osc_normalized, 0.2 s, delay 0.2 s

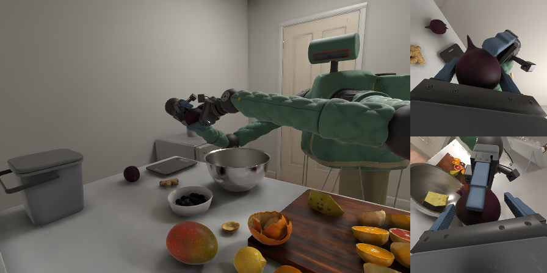R 754 258 1172, -53 83 -18, 35 41 84, 110. L 767 243 1168, 72 -60 -34, -26 -70 66, 85. Camera 712 1186 1283, 1 -98 -20, -100 0 -5

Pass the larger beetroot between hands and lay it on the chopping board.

[0.000, -0.003, 0.001, 0.000, 0.000, 0.000, -0.78, 0.000, 0.000, 0.000, 0.000, 0.000, 0.000, -0.43]
